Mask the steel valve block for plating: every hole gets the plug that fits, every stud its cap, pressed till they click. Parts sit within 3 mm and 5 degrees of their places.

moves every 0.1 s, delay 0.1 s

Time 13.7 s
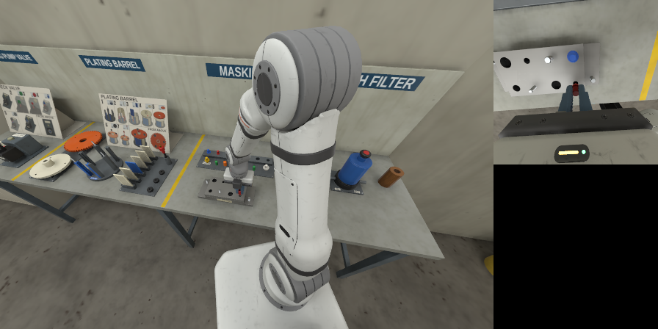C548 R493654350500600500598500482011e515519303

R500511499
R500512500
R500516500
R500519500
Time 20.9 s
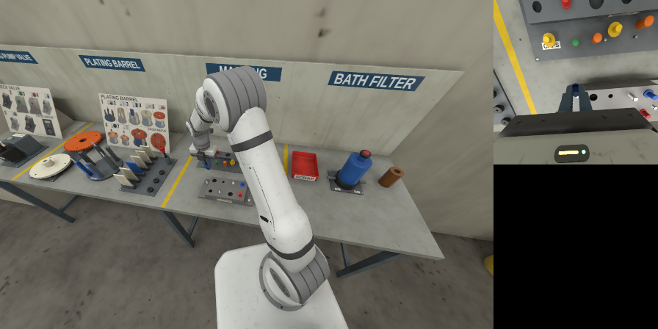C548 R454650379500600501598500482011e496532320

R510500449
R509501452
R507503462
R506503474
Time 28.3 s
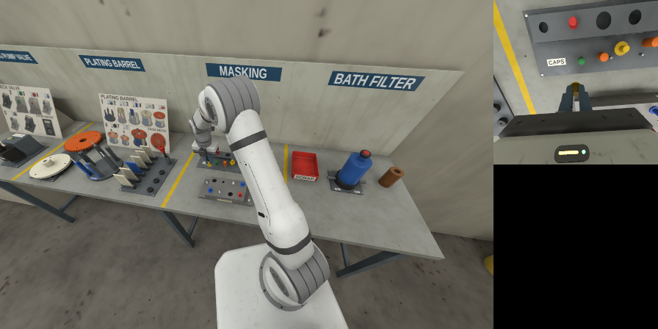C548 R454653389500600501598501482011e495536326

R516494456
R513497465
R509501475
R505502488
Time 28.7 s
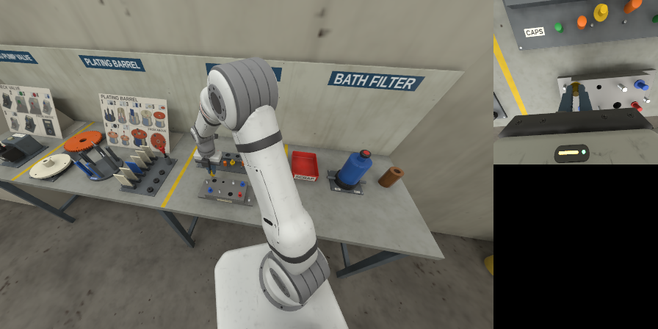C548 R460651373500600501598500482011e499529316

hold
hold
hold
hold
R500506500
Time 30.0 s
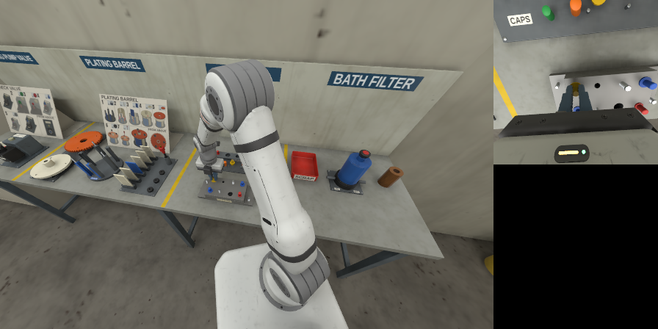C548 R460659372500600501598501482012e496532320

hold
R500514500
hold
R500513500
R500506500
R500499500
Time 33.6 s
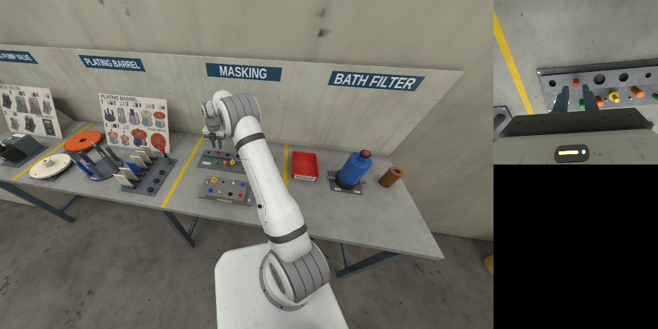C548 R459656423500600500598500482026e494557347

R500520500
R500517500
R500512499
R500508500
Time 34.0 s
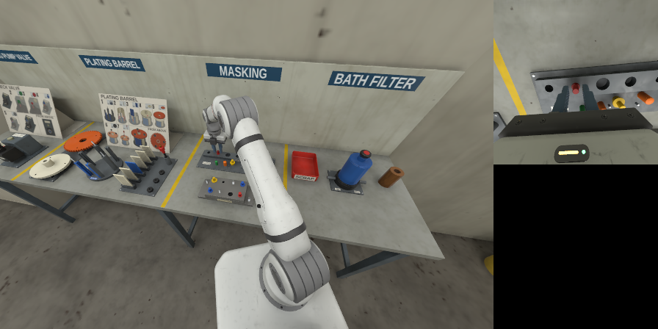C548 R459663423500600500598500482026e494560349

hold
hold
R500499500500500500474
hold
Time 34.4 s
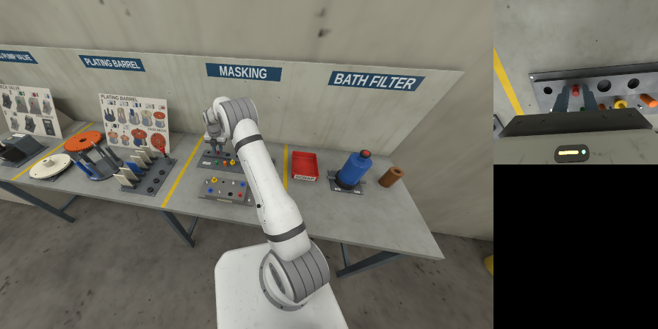C548 R459664423500600500598500482026e493561349

hold
hold
hold
hold
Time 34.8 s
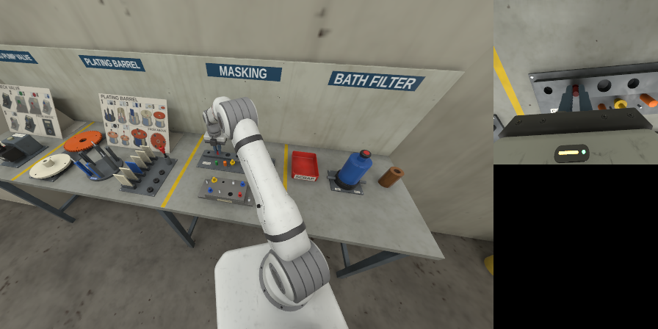C548 R459664423500600500598500482011e493561349

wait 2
R500488499
R501476496
R505474480
R509481463
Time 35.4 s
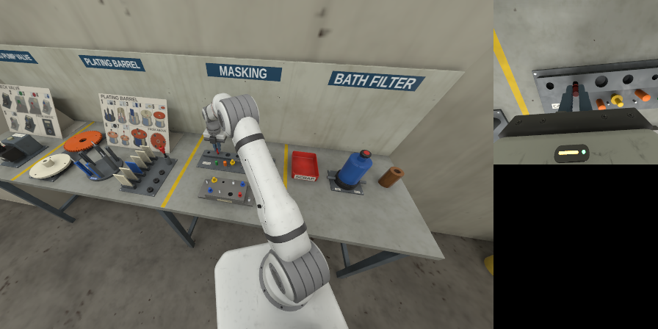C548 R459657420500600500598500482011e495555345

R511487452
R512490450
R512493450
R512493450
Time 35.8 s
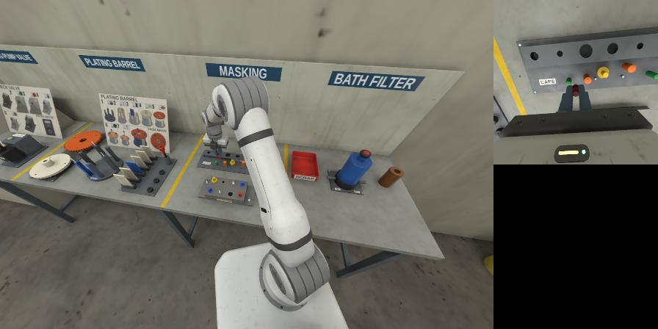C548 R464653400500600501598500482011e499540333

R512494449
R513495450
R512497452
R510498456
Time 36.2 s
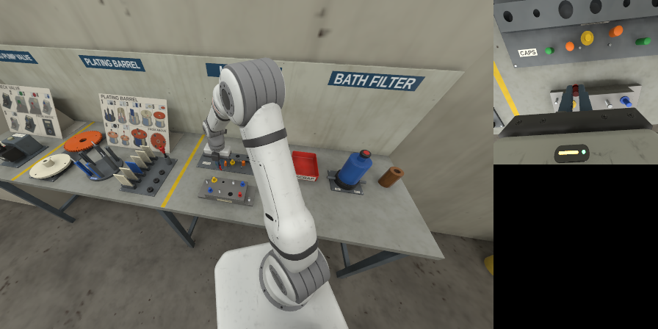C548 R469651380500600501598500482011e503529320

R508500466
R506502476
R503502488
R501501496
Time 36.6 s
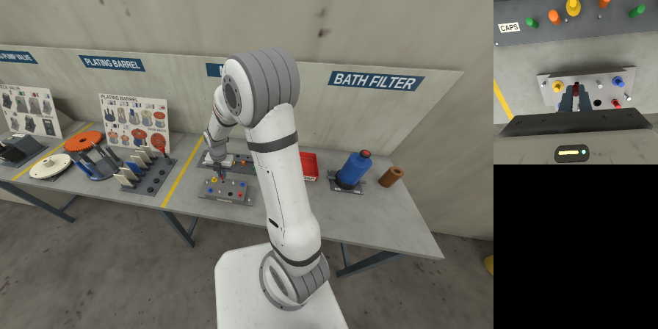C548 R472651369500600500598500482011e505525314

hold
hold
R500505500
R501511500
R501513500
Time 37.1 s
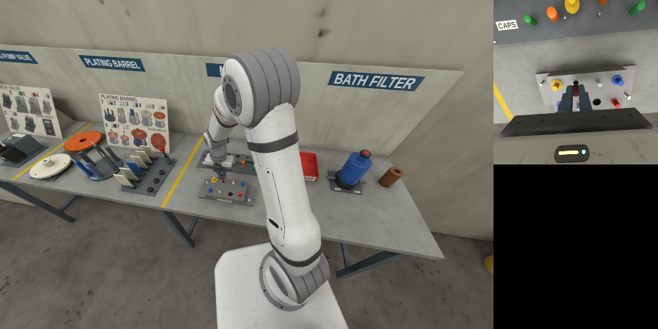C548 R472653369500600500598500482011e504526315

R500511500
R500510500
R500512500
R500517500
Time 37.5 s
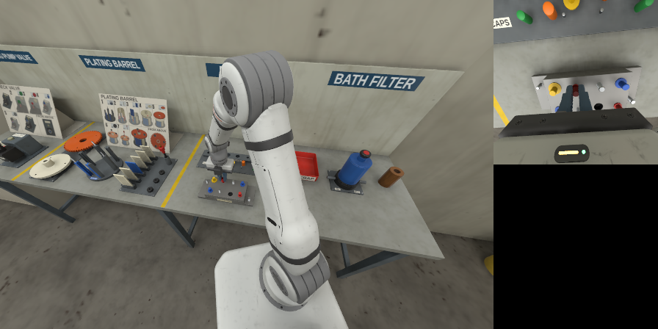C548 R472657369500600500598500482011e503528318

R500519500
R500517500
hold
hold
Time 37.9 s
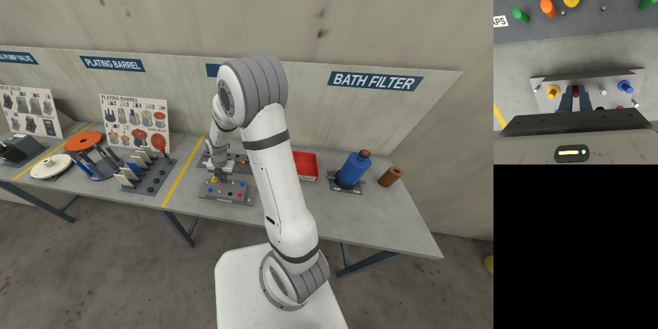C548 R471659370499600501598501482011e502529319

R500506500
R500499500
R500497500
hold
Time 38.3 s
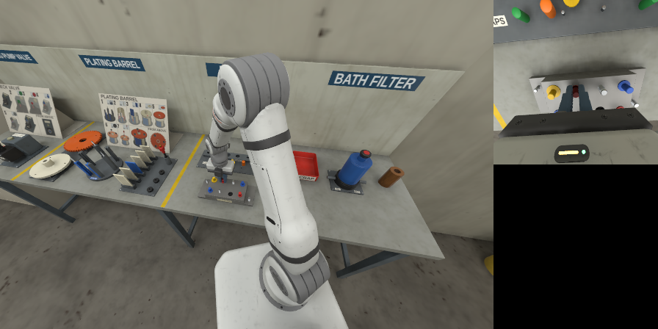C548 R472659369500600500598500482011e502528318

hold
R500497500500500500515
hold
hold
hold
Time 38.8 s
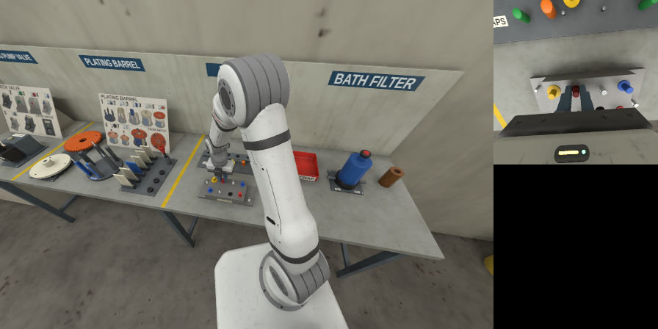C548 R472658369500600500598500482024e503528318

hold
hold
R501498499
R500489500
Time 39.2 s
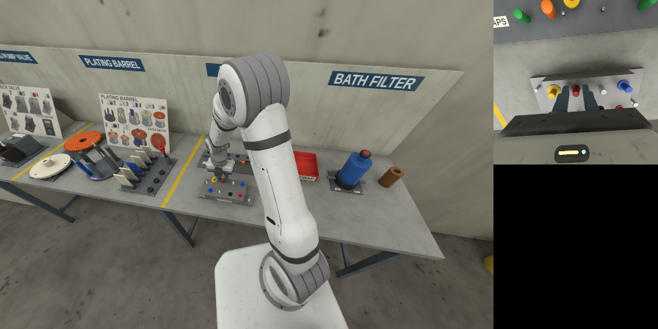C548 R472658369500600500598500482026e503528318

R501477503
R503470513
R506470525
R508482538
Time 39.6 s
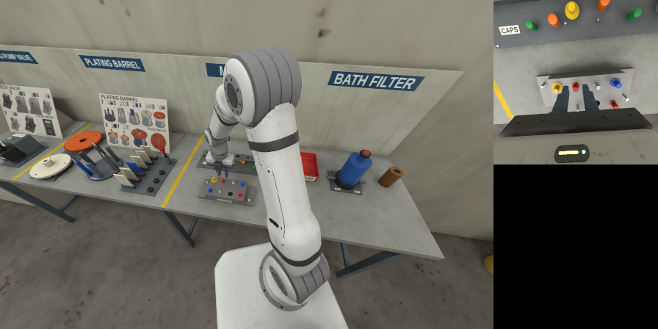C548 R473647374500600500598500482026e506525315

R509496545
R510508547
R510513546
R510516542
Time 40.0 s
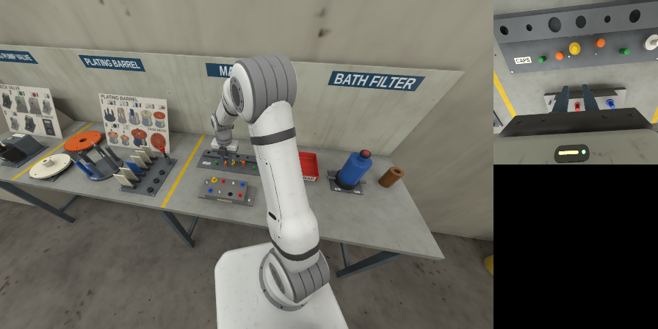C548 R477648393500600500598500482026e506532326

R509517537
R507516528
R504514519
R502508509
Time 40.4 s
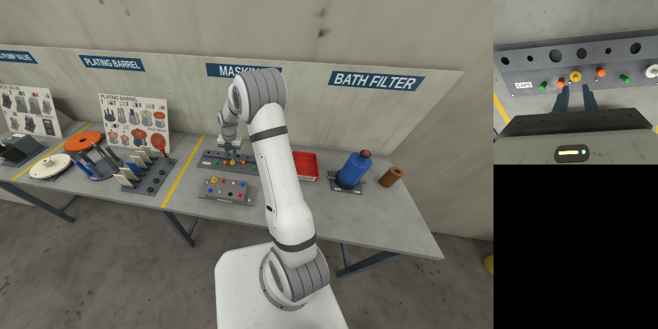C548 R480655405500600500598500482026e506540336

hold
hold
hold
R500508500
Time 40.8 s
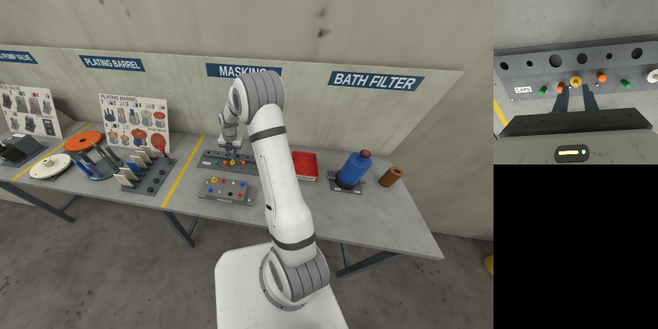C548 R480656406500600500598500482026e506540337

R500516501
R500520501
R500516500
R501512499
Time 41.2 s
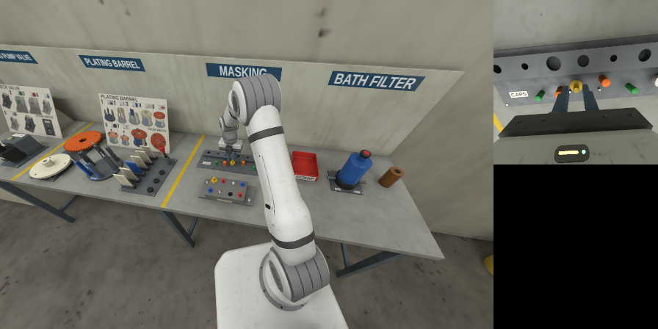C548 R480663406500600500598500482026e505543340

R500508500
R500504500
hold
hold
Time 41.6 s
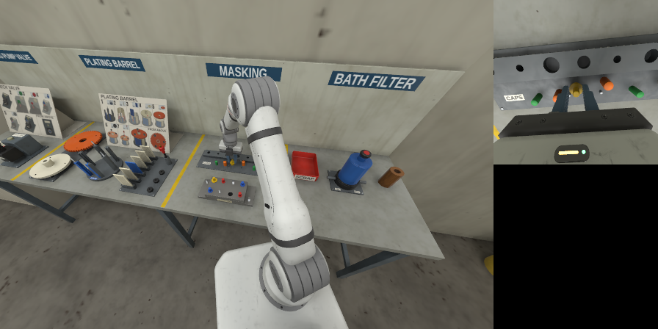C548 R480665406500600500598500482026e505544341

R500499500500500500474
hold
hold
hold
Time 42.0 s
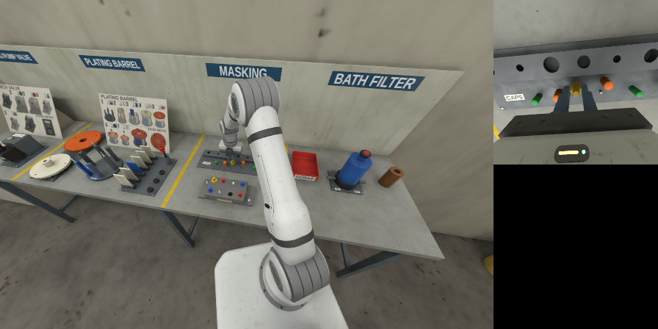C548 R480665406500600500598500482013e505544341

hold
hold
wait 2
R500487499
R500475496
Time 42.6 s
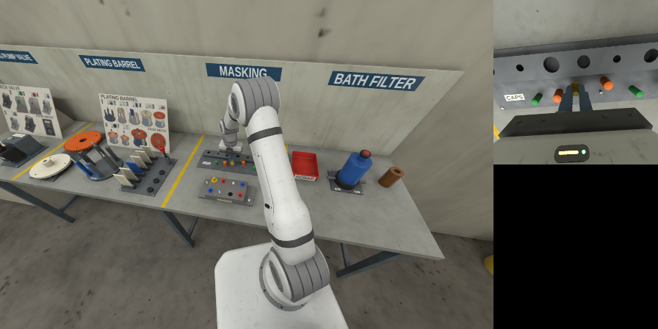C548 R480663406500600500598500482011e505544340

R500471480
R501475462
R501479451
R501482449
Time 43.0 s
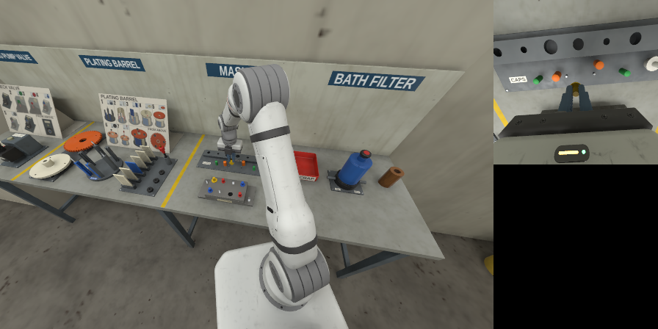C548 R480652393500600501598500482011e507533328

R501485449
R501487449
R501490447
R501493447
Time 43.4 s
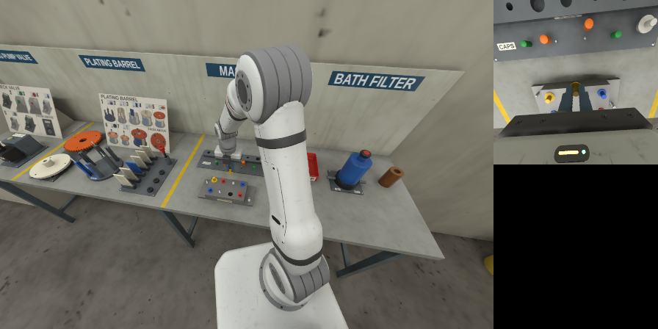C548 R481647372500600501598500482011e510523312

R501498450
R501504455
R501511468
R500514482
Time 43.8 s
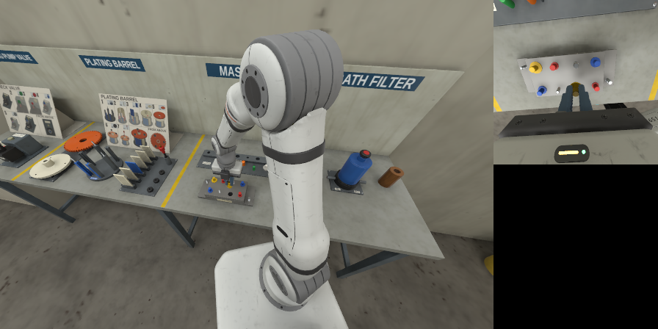C548 R481648354500600501598500482011e512519302

R500511493
hold
hold
hold
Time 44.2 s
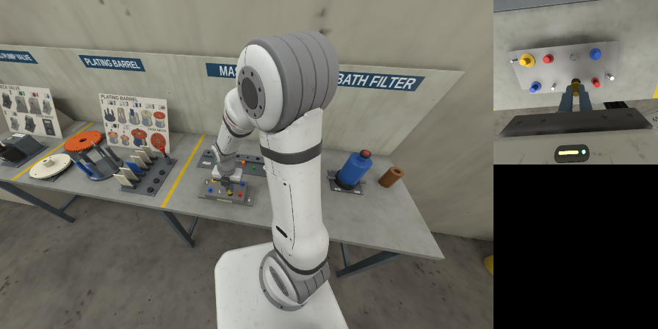C548 R481651352500600500598500482011e511519303

R500505501
R501510501
R501512500
R500511500
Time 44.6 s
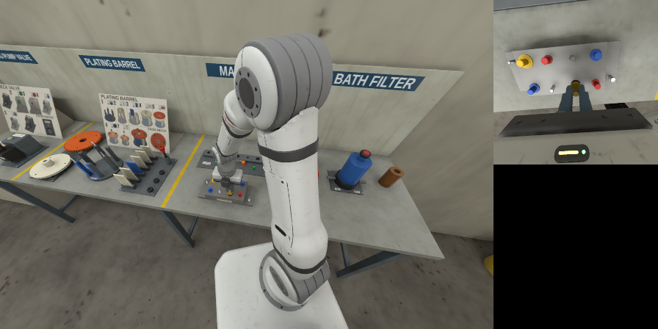C548 R481655352500600500598500482011e510520305

R500511500
R500512500
R500516500
R500519500
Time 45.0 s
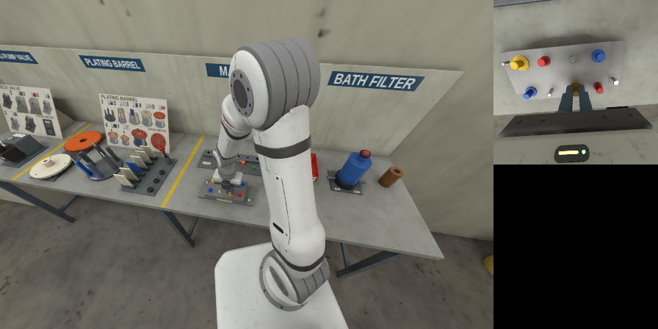C548 R481658352500600500598500482012e508522309

R500516500
hold
hold
R500505500
R500499500
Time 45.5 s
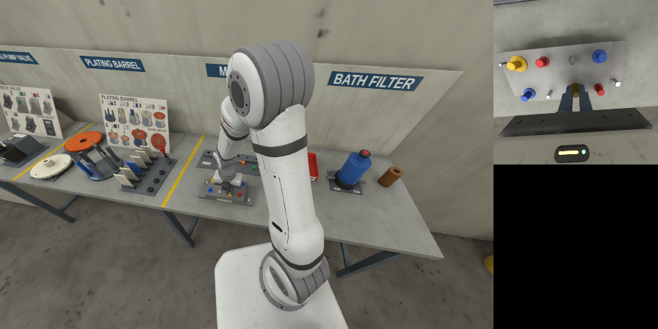C548 R481659352500600500598501482011e508522309

R500497500
hold
hold
R500497500500500500521
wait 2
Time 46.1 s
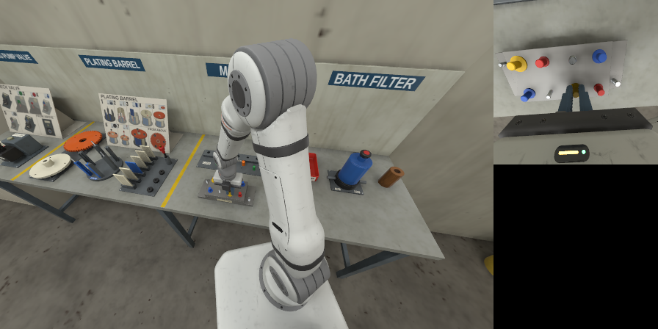C548 R481659352500600500598500482015e508522308

hold
hold
hold
R500498500
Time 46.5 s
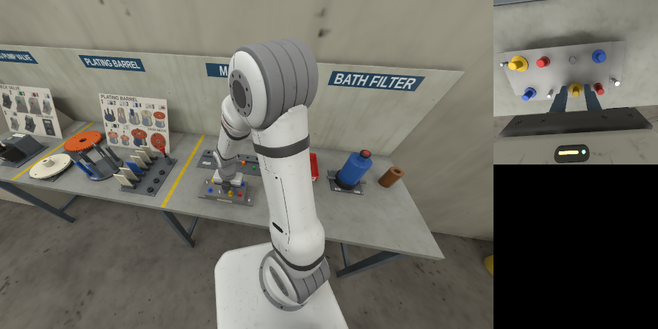C548 R481658352500600500598500482032e508522308

R500487501
R499474503
R497464514
R494464527
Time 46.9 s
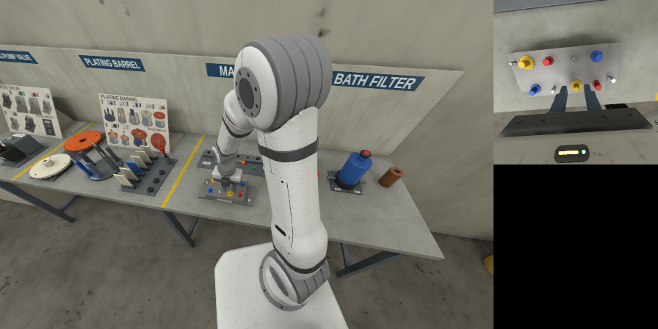C548 R481649355500600500598500482032e512519303

R491476542
R490491550
R489504554
R488511553
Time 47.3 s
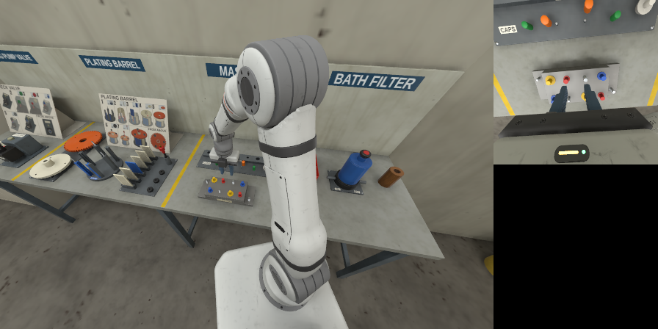C548 R477643373500600500598500482032e509523312

R489516552
R489519551
R490521548
R491522543
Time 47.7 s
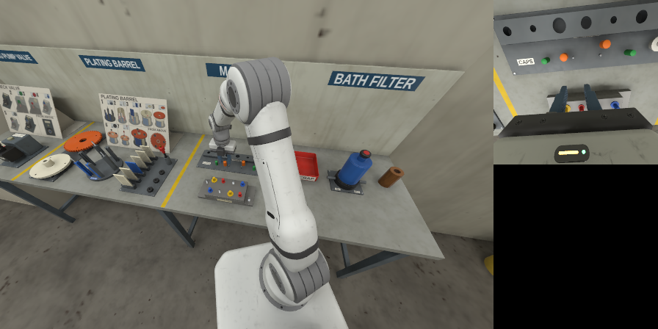C548 R472651394500600499598500482032e504534328

R493519532
R495515521
R497508511
hold
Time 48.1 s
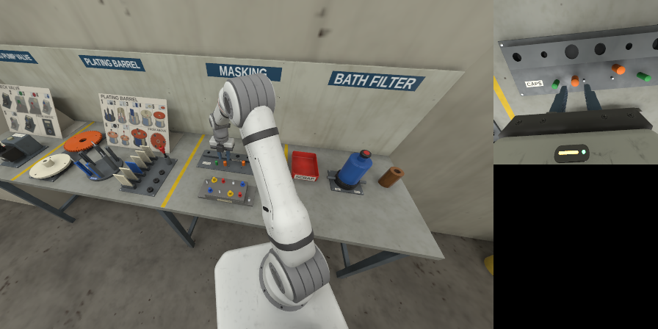C548 R470657404500600500598500482032e501542337

hold
hold
hold
R500508499
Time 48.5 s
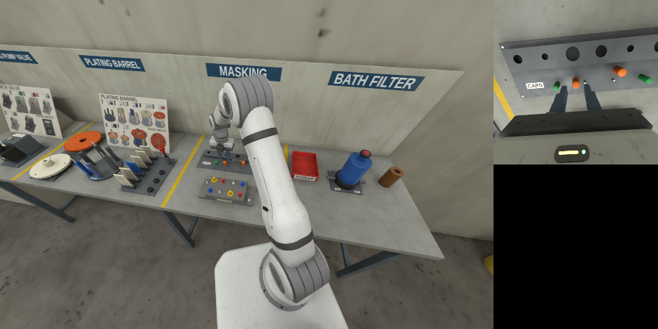C548 R470657405500600500598500482032e501542337

R500515499
R500518499
R500516500
R500511499
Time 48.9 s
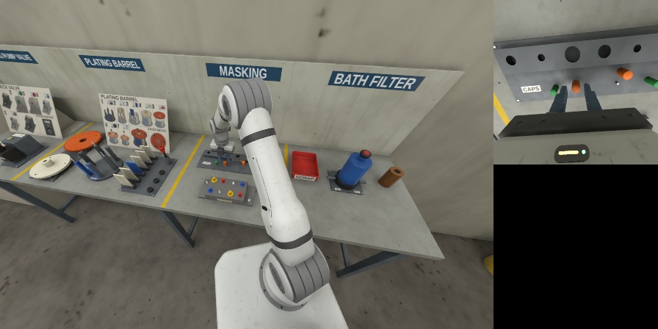C548 R470664405500600500598500482032e500545339

R500508499
hold
R500501500
hold
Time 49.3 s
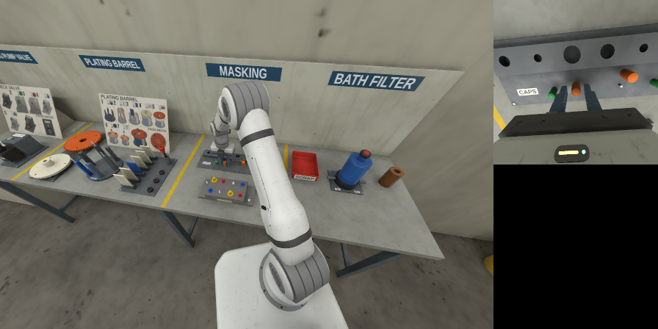C548 R470666404500600500598500482032e499546340

R500499500500500500468
hold
hold
R500500500
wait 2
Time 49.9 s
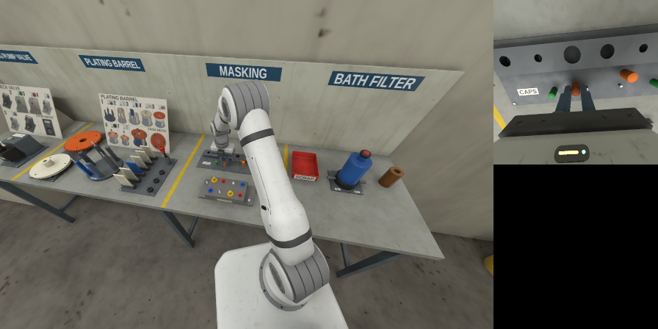C548 R470666405500600500598500482017e499546340

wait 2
R500489500
R501477497
R506472484
R512475469
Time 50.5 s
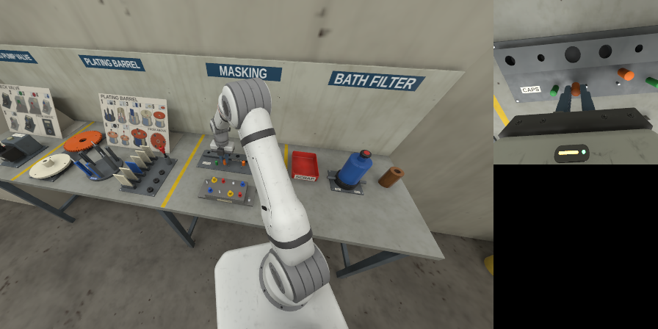C548 R470660404500600500598500482017e501541336

R515479460
R516482457
R516485457
R516487457
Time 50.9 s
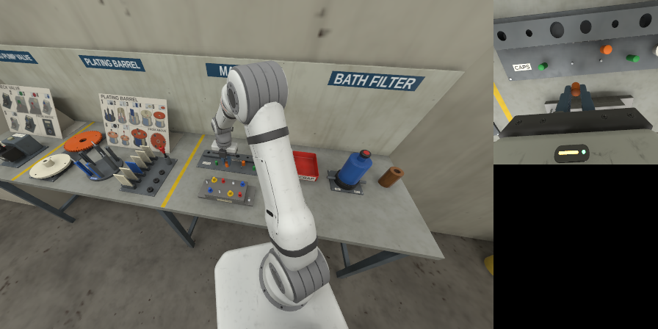C548 R476652387500600501598500482017e507529322

R515488458
R514490461
R511495469
R508499478
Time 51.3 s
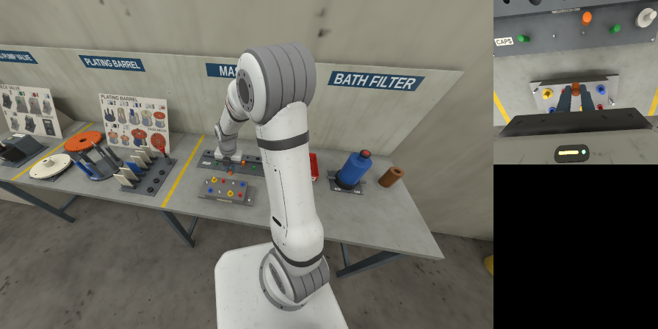C548 R482647371500600501598500482017e512522311

R504501489
hold
hold
hold
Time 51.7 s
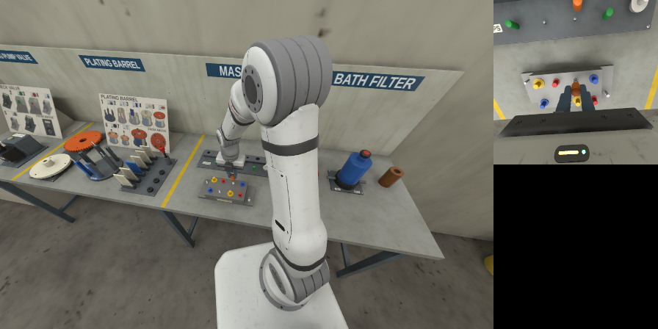C548 R484647367500600500598500482017e512521309

R500504500
R501508500
R501510501
R500510501
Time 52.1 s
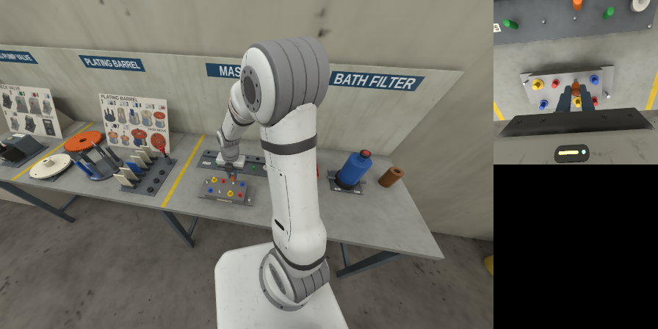C548 R484649367500600500598500482017e512522311

R500513500
R500517500
R500519501
R500512500
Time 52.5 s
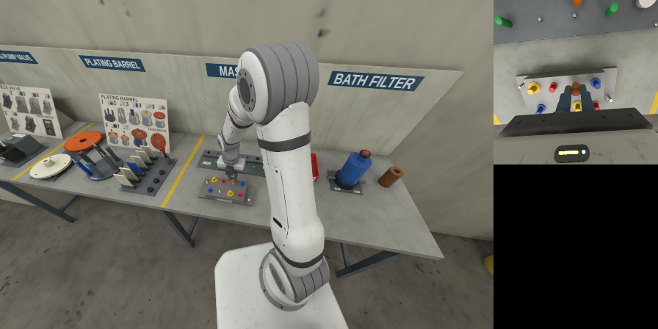C548 R484655367500600500598500482017e510524314

R500510501
R500513501
hold
R500513501
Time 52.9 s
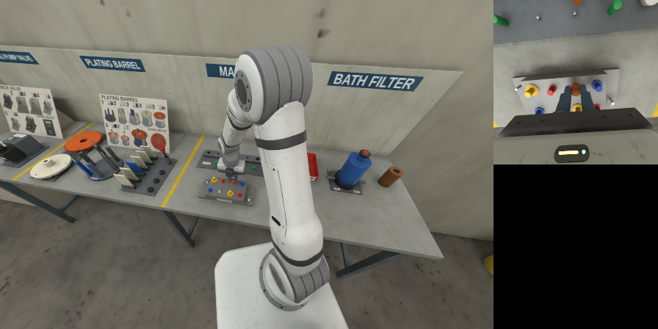C548 R484656367500600500598500482018e509525316

hold
hold
R500504500
R500498500
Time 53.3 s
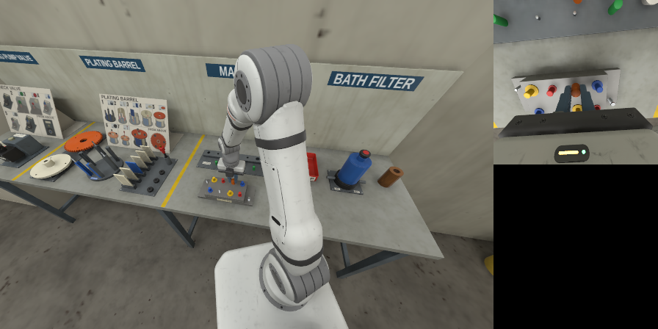C548 R484656367500600500598500482017e509525315

R500497500
hold
hold
R500497500500500500511
hold
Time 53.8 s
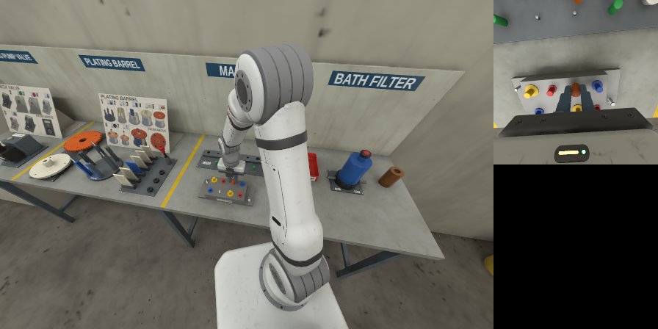C548 R484656367500600500598500482017e510524314

hold
hold
R501493501
R502479502
